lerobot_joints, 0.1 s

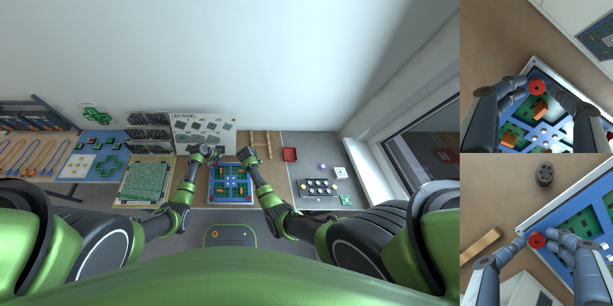R joints -19 8 76 -34 -62 -119, 539 -117 904, -2 0 -100, -85 52 2, 30, tips 0 -24 145, 12 23 147, -12 23 147. L joints -8 8 76 34 -61 119, 540 104 904, -2 1 -100, 52 -85 -2, 31, tips 0 25 145, 12 -23 146, -12 -23 147. Torso joints 827. Base. Head 0 60. Camera 100 0 1815, 50 0 -87, 0 -100 0
{"right_j1.pos": -19.3, "right_j2.pos": 7.8, "right_j3.pos": 76.3, "right_j4.pos": -34.0, "right_j5.pos": -61.9, "right_j6.pos": -119.0, "right_grip.pos": 24, "right_thumb_x.pos": 0.0, "right_thumb_y.pos": -24.2, "right_thumb_z.pos": 145.3, "right_index_x.pos": 11.5, "right_index_y.pos": 23.0, "right_index_z.pos": 146.6, "right_middle_x.pos": -11.5, "right_middle_y.pos": 23.2, "right_middle_z.pos": 146.6, "left_j1.pos": -8.0, "left_j2.pos": 8.4, "left_j3.pos": 75.5, "left_j4.pos": 33.8, "left_j5.pos": -61.5, "left_j6.pos": 119.2, "left_grip.pos": 24, "left_thumb_x.pos": 0.0, "left_thumb_y.pos": 24.6, "left_thumb_z.pos": 145.4, "left_index_x.pos": 11.5, "left_index_y.pos": -23.1, "left_index_z.pos": 146.4, "left_middle_x.pos": -11.5, "left_middle_y.pos": -23.4, "left_middle_z.pos": 146.5, "t1.pos": 826.6, "forward.pos": 0.0, "left.pos": 0.0, "turn_left.pos": 0.0, "pan.pos": 0.0, "tilt.pos": 60.1}

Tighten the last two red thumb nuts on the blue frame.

{"right_j1.pos": -17.4, "right_j2.pos": 5.5, "right_j3.pos": 78.9, "right_j4.pos": -26.5, "right_j5.pos": -52.3, "right_j6.pos": -136.8, "right_grip.pos": 24, "right_thumb_x.pos": 0.0, "right_thumb_y.pos": -23.8, "right_thumb_z.pos": 145.2, "right_index_x.pos": 11.5, "right_index_y.pos": 22.4, "right_index_z.pos": 146.5, "right_middle_x.pos": -11.5, "right_middle_y.pos": 23.1, "right_middle_z.pos": 146.5, "left_j1.pos": -9.7, "left_j2.pos": 6.2, "left_j3.pos": 78.2, "left_j4.pos": 26.2, "left_j5.pos": -52.0, "left_j6.pos": 136.9, "left_grip.pos": 24, "left_thumb_x.pos": 0.0, "left_thumb_y.pos": 23.7, "left_thumb_z.pos": 144.9, "left_index_x.pos": 11.5, "left_index_y.pos": -23.3, "left_index_z.pos": 146.3, "left_middle_x.pos": -11.5, "left_middle_y.pos": -23.2, "left_middle_z.pos": 146.4, "t1.pos": 826.6, "forward.pos": -0.2, "left.pos": -0.1, "turn_left.pos": 0.0, "pan.pos": -0.1, "tilt.pos": 60.1}
